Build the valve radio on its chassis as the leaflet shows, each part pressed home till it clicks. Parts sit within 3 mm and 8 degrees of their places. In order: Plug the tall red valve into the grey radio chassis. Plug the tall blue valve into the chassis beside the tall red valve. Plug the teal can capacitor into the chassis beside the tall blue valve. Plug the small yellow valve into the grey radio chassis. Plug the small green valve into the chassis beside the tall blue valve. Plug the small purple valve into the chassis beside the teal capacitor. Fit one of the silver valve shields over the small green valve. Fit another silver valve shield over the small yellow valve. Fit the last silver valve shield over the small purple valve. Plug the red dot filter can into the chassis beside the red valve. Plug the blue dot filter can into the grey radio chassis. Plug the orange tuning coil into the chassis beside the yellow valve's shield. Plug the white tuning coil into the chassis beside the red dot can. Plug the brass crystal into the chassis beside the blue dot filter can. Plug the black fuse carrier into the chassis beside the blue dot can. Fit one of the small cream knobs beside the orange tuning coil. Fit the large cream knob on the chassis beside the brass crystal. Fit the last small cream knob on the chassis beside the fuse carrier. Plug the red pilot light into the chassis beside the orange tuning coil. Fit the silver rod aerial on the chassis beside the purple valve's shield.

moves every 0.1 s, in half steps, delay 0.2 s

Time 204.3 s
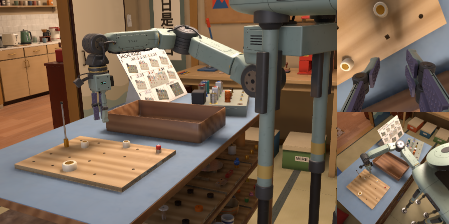C514 R438583571501600500451500587040e515524623

R455542458
R476542481
R492526497
R498508500
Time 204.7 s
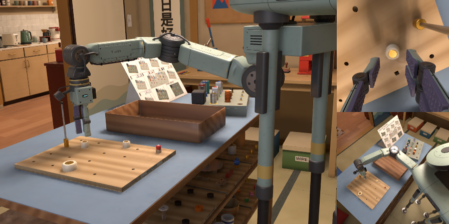C514 R427591559501600500449500586040e502530609

hold
hold
R500518502
R500534500500500500493
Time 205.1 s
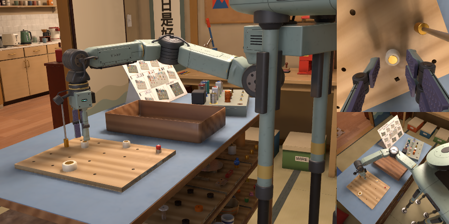C514 R426593559500600500449500586040e501532608

R500536500
R500526500
R502514500
hold
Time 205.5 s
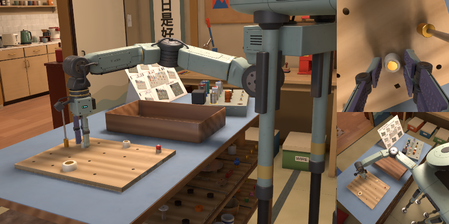C514 R426599559500600500449500586033e501534609

R500500500
R500500500500500500467
hold
R500500500
hold
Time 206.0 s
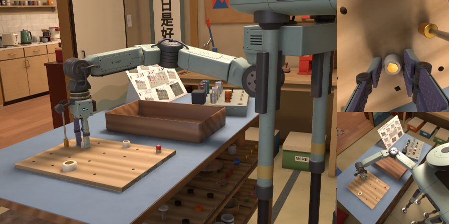C514 R426600559500600500449500586032e501535609

hold
hold
hold
hold
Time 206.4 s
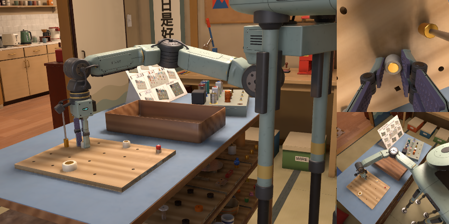C514 R426600559500600500449500586024e501535609

R500486500
R502472502
R517460512
R535454525
R557456542500502500500
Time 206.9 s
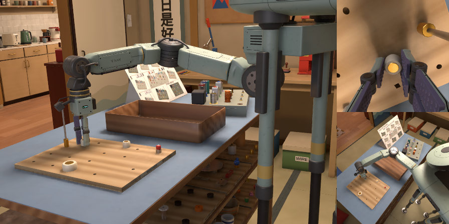C514 R426598559500600500449500586024e501534609

R574462552500504500500
R585470560500504498500
R587474562498504498500
R587480562498506498500
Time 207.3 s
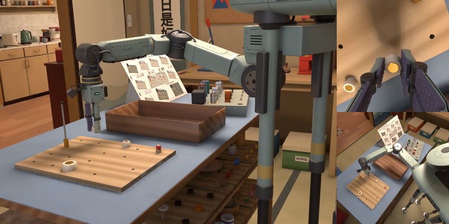C514 R437589567499600500450499587024e511527620

R587482562e578514565
R587484560501504496500e579522561
R587486562501504496500e586510552
R586486564500504498500
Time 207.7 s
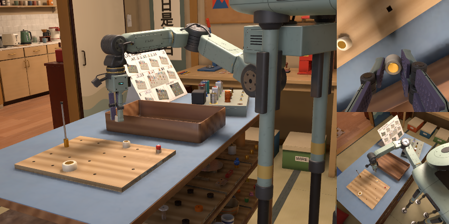C514 R456584580499600500453500588024e529525634

R588486564500504498500
R589488562500506498500
R589490562500506498500
R587490562498504498500
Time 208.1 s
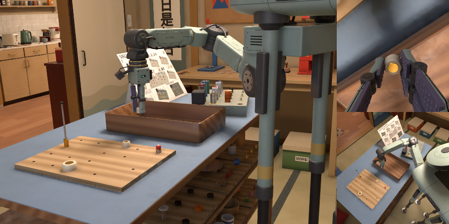C514 R474580593499600500456499590024e549525644

R588490564498504498500
R588490564500504498500e612502505
R588490564500504498500e614500495
R589490562500504498500
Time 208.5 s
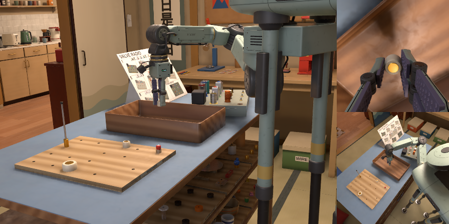C514 R493578606499600500459500591024e572527649

R587492562500504498500
R586492564500506498500
R589492562
R589494562500504498500e602510463
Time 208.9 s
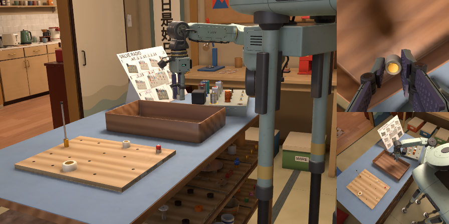C514 R512576620499600500462500592024e597529647

R586494564500506498500e600488449
R585494562e592482442
R589496562500504498500e584500445
R588498564500504500500e576498442
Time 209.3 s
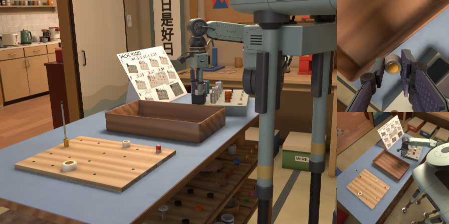C514 R530575633500600500465500594024e619531639

R588498564500506500500e569492439
R587500562e555500447
R587502562502504498500e549508452
R588508564500504498500e541490449
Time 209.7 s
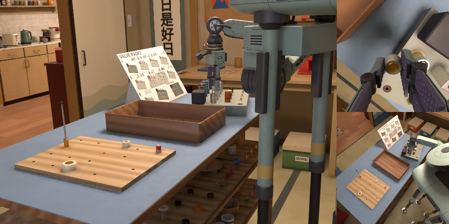C514 R549574646499600499468500595024e636530627

R587512562500506498500e534490454
R581522559e531510466
R568534549502502500500
R544540532
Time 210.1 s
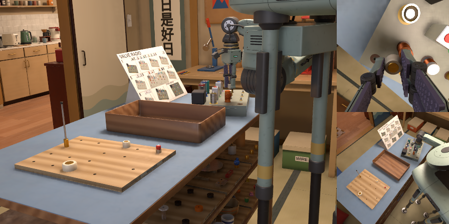C514 R568575660500600499472501596024e645530616

R519538513
R502524502
hold
hold
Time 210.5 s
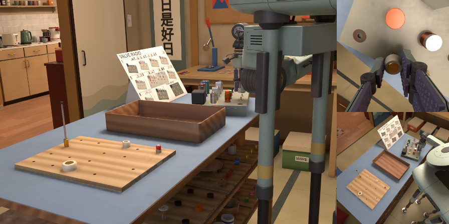C514 R578583667500600500472500596024e649535613

hold
R500506500
R502512500
R502516500
